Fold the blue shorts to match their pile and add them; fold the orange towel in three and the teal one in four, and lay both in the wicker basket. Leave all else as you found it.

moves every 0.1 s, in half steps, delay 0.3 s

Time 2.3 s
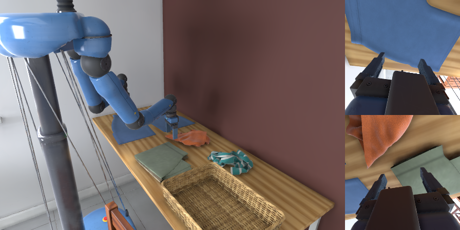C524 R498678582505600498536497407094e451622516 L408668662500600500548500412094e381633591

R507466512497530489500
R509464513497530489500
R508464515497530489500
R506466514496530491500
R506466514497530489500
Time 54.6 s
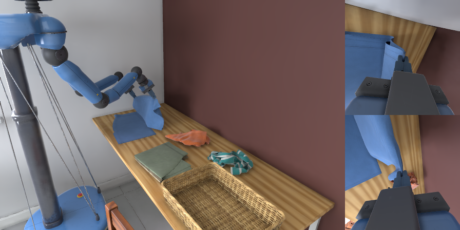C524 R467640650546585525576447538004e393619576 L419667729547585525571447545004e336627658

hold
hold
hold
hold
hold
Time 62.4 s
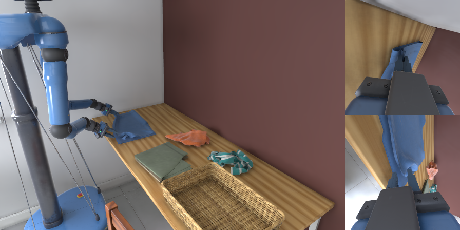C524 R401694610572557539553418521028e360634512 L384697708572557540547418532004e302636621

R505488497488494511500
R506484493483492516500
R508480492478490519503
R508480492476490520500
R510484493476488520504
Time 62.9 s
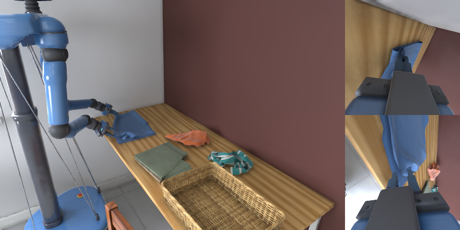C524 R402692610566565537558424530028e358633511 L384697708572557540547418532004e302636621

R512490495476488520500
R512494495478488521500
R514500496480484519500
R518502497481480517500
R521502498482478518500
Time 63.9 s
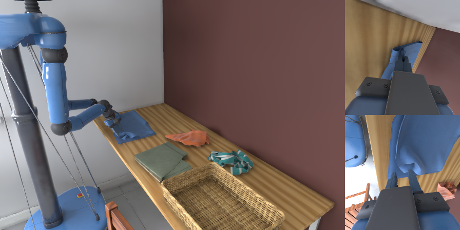C524 R411689607527595519561469572032e355636527 L384697708572557540547418532004e302636621

R521504500482478518500
R517504499482478518500
R509508498485480517500
R502516499486484513500
R501534498492492508500
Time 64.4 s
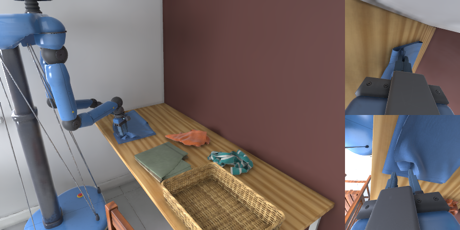C524 R417690607506600506547492588032e364636541 L384697708572557540547418532004e302636621

R500546500
R500542500
R500530500501500498493
R500516500
R498508499500500500487
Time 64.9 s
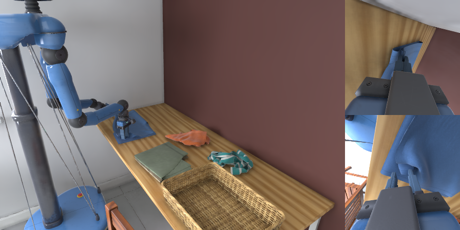C524 R417700607499600499541501591032e368635545 L384697708572557540547418532004e302636621

R501500502
R501498502500500500490
R501500502500500500491
R501500502500500500497
R501500504
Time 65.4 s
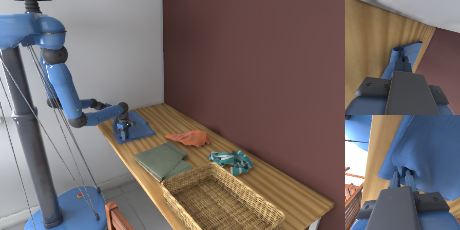C524 R418701608500600500541500591009e368635546 L384697708572557540547418532004e302636621

R501500504500500500495
R501500502500500500495
R499500502500500500495
hold
R500500500
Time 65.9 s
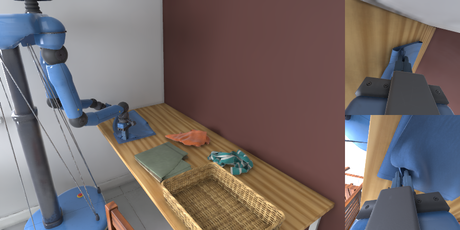C524 R418701608500600500541500591010e368635546 L384697708572557540547418532004e302636621

hold
hold
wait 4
R499494498501504496500
R496488493504508493500
R494482490508512488500
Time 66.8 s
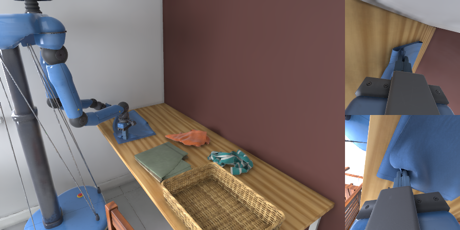C524 R418701609500600500541500591003e368635546 L384697708572557540547418532004e302636621

R493480488511516484500
R494484486513518483500
R494492486513520485500
R494496486512520487500
R493496488514520487500
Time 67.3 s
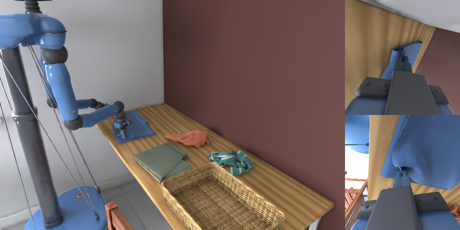C524 R417697606512599507551487585003e361636538 L384697708572557540547418532004e302636621

R494496486514520487500
R494498486514518487500
R494498486515518485500
R493498488515520485500
R493498488514518487500
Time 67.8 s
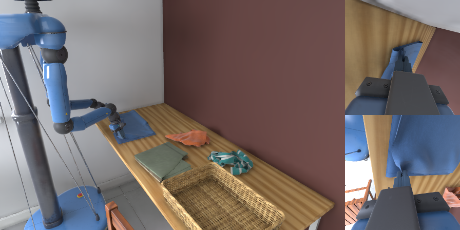C524 R415696602527595516564470571003e354636527 L384697708572557540547418532004e302636621

R493498488516516486500
R493502488516514486500
R493502488519514485500
R495504488519514485500
R494504490516514486500
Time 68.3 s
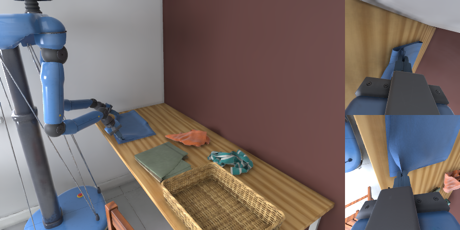C524 R413696598542587524569452554003e348634516 L384697708572557540547418532004e302636621

R496504491514512487500
R496504493511508491500
hold
hold
hold
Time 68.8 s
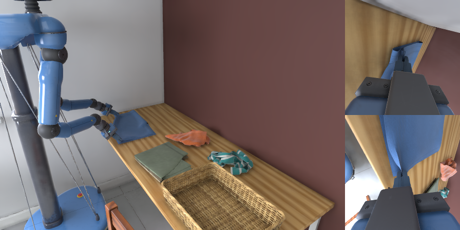C524 R412697596556577531567436537003e347631507 L384697708572557540547418532004e302636621

hold
R500498500500500500509 L502496501498500499510
R500498500500500500519 L502492501498500499520
R499496498 L498490499
R495494496500500500521 L493492496500500500521
R490494493499500502500 L484492491496500505500
R486492490499502504503 L477492487492500512503
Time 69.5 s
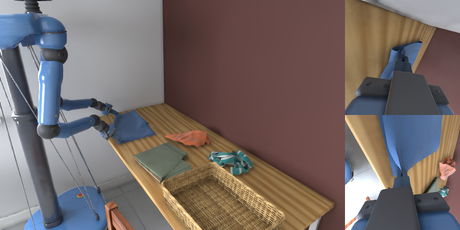C524 R411697596556577531567436537007e347631507 L385696708572558539547418533004e302636621

R483490487498504508500 L468492482488500521500
R480488484499504510500 L462490479486502527500
R488486484501508511500 L471488484492508529500
R498486487501512513505 L488486492497514526504
R503484490502516515500 L499482498502520523500
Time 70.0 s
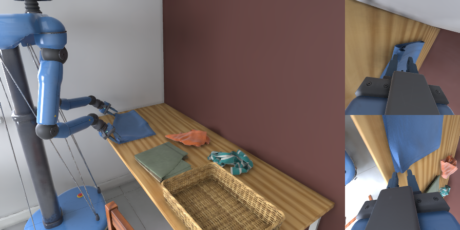C524 R408695593553579529571439536027e346630504 L378694704564569534557427538028e300635617

R505484491502518515500 L505480497504524522500
R507486490502518515500 L509480496504526522500
R509486490504520516504 L510478494505526520504
R510486488504520516500 L512478495507526521500
R510484488502518515500 L511480497507526521500
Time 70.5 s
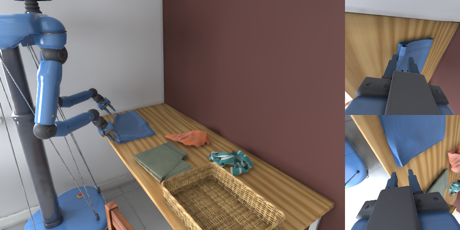C524 R407691589546586524582449525032e343630506 L376689702551582525578444527032e303636622

R510486488502518515500 L513482498505526520500
R510488488504520516504 L513486499504526522504
R510490488504520516500 L512488501506526523500
R509490490502520515500 L512492503505526520500
R507490490502520513500 L512498503502528515500
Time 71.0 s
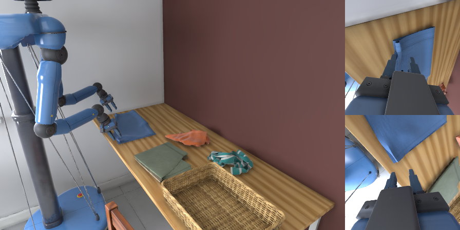C524 R410687586536591519592462507040e341632511 L379684701539590518592460502040e307636629

R507490490505520512503 L513500506501530513503
R507492490506518510500 L515500506499532512500
R507492491506520508500 L514500508499532510500
R508492492506520508500 L514502508499532510500
R508492492506520508500 L516502511497532510503
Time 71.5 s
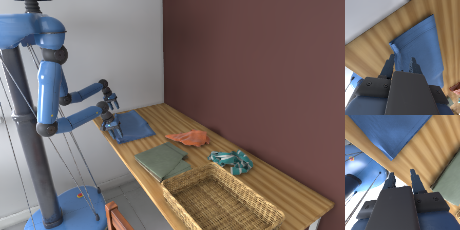C524 R412684583527595516596475487043e341633516 L383683702528595512594476475043e315636637

R507492490506520508500 L517502513497532510500
R507494490506518510504 L517504513499532512500
R507494491506518510500 L519504514499532512500
R507494491506520508505 L520504516497530510500
R507494491506520508500 L520508516497532510500
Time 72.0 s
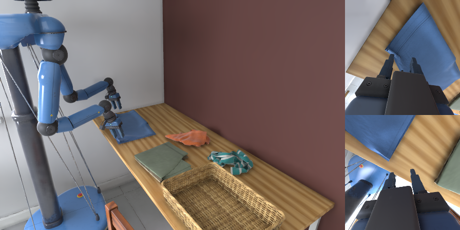C524 R414682581523596517593484468043e341633519 L387684705520598502584484447046e323634646

R507496491506520510500 L520510518499532510504
R507496491507520510500 L519510520499532510500
R507496491506518508500 L519510520499530510500
R504498495505514505500 L516510517500524508500
R503500497503512505503 L511508513498518506500
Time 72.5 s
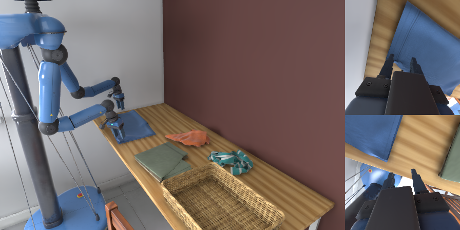C524 R416681578517597519586494450048e341634522 L393686710510599496565491424046e333629656

hold
R501498498 L502500501
hold
L500498500
hold
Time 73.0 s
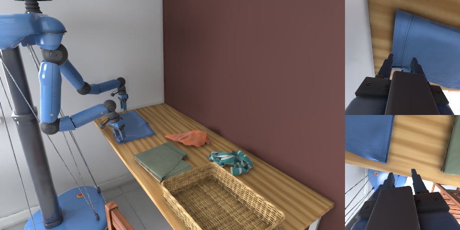C524 R417680577515597521581500441048e341634524 L396688714503600493551493414050e338625660

hold
hold
L498506506
L499512510500500500503
L499518516498498499500
L497524518497498497505
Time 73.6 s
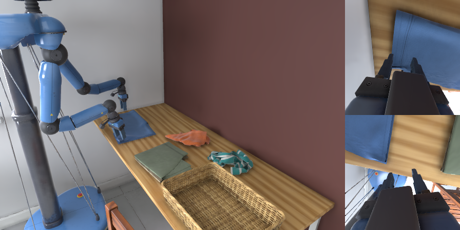C524 R417680577515597521581500441051e341634524 L396688714503600494551493415050e338625661

L498530514497498497500
L500532508
L499534504
L499534502
L500526500
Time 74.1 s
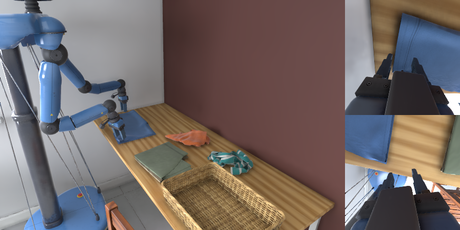C524 R417680577515597521581500441051e341634524 L396695718505600491552490415055e340623665

L500518500500500500493
L501508496
L502502494500500500487
L502502494
L503500497500500500490
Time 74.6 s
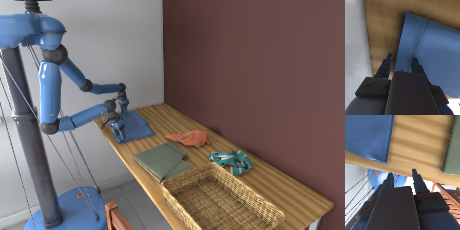C524 R417680577515597521581500441051e341634524 L396702718505600491552490415055e341622666

L504500495500500500490
L504502495500500500494
L504502495
L504500495500500500491
L502502492
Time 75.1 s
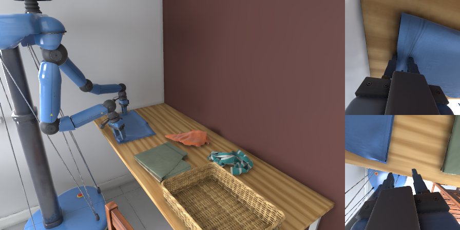C524 R417680577515597521581500441051e341634524 L396702717505599491552490415027e341622665

L502502492500500500494
L504502493
L504502493500500500494
L504502495
L502504494
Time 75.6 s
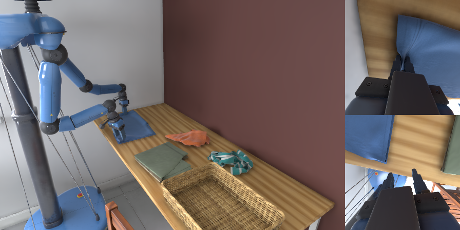C524 R417680577515597521581500441051e341634524 L397702715505600491553490415013e341623664

L504504495
L504504495
hold
hold
hold
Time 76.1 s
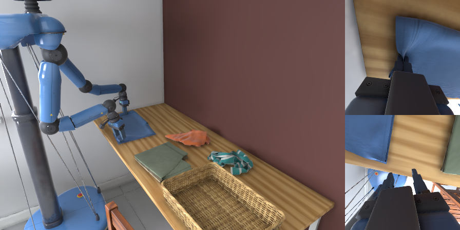C524 R417680577515597521581500441051e341634524 L398701714505600492553490415006e341623663

L501492496
L502476494
L504460493501500502500
L505448489
L508442488502500501500
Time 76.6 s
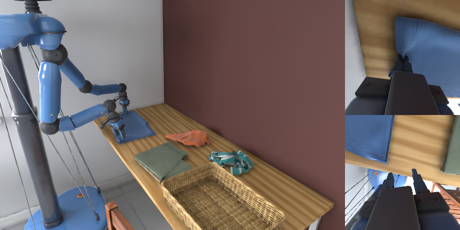C524 R417680577515597521581500441051e341634524 L398699713505600492553490415006e341624663

L508444486503500503500
L509446482507500506500
L510448480510502507500
L512450479514502508500
L513452475516500509500
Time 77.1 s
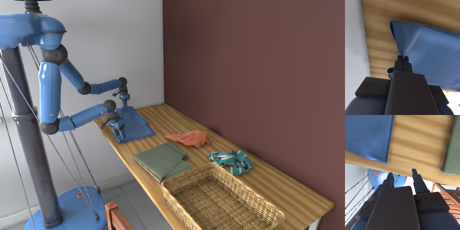C524 R417680577515597521581500441051e341634524 L401684709502600495553495415006e340625659

L514454471516500509500
L517458469516502509500
L519460468518502509500
L518462466520502512500
L519464464520502512500
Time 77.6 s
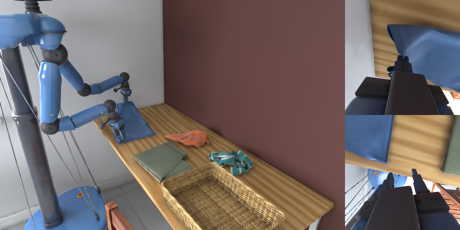C524 R417680577515597521581500441051e341634524 L405671702494599511551512415006e342626652

L521466462520502512500
L522468460520500512500
L522472460518500511500
L517480469514502508500
L513486477511502505500
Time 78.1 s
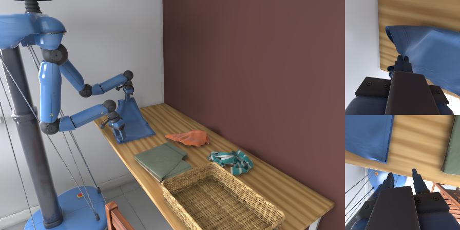C524 R417680577515597521581500441051e341634524 L410661692483594529548534419006e348625646

hold
L501498498
hold
L500498500
hold
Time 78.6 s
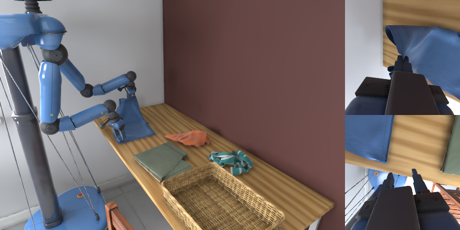C524 R417680577515597521581500441051e341634524 L413658687480591537545542422006e351624642

hold
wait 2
B500498500
B500490500
B500479500
R501502496502500501500 B500468500
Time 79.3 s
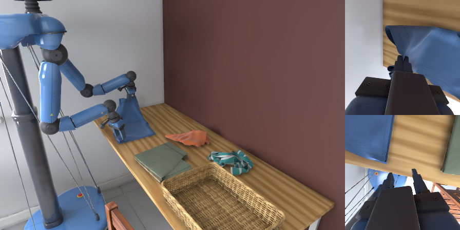C524 R417680577515597521581500441051e341634523 L413658687480591537545542421006e351624642

B500459500
B500453500
R504500495 B500449500
B500449501
B500451501
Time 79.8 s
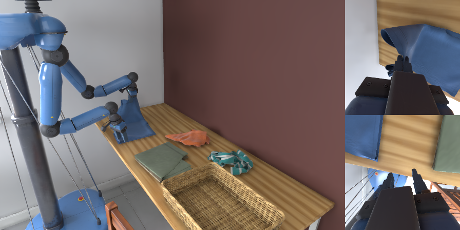C524 R425680564515597521581500441051e350634507 L421658673480591537545542421006e360624626

B500455500
L498500501 B500461500
B500470500
B500480500
B500491500
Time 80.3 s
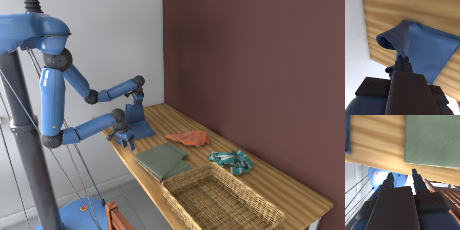C524 R438680539515597521581500441051e363634484 L434658648480591537545542422006e372624603

hold
hold
R497498503
hold
hold
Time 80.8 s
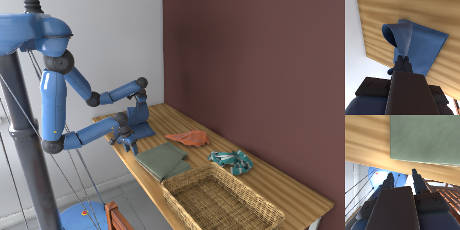C524 R442680533515597521581501441051e365634479 L437658642480591537545542422006e375625598

hold
hold
hold
hold
hold
